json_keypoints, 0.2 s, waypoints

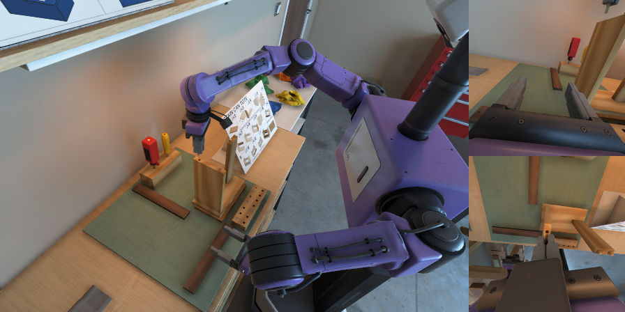R 590 -24 329, 0 0 -100, -2 -100 0, 6. L 467 166 127, 95 -32 0, -32 -95 0, 72. Base. Camera 425 537 874, 6 -71 -70, -98 -17 9
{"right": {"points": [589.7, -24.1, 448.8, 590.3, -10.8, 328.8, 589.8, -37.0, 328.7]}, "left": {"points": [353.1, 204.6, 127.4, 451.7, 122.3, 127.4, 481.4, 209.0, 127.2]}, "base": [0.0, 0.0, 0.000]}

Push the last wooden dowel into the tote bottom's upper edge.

{"right": {"points": [588.0, -24.9, 440.6, 588.6, -14.6, 320.6, 588.2, -34.6, 320.6]}, "left": {"points": [352.9, 204.6, 127.4, 451.5, 122.2, 127.5, 481.2, 208.9, 127.3]}, "base": [-0.1, 0.0, 0.000]}
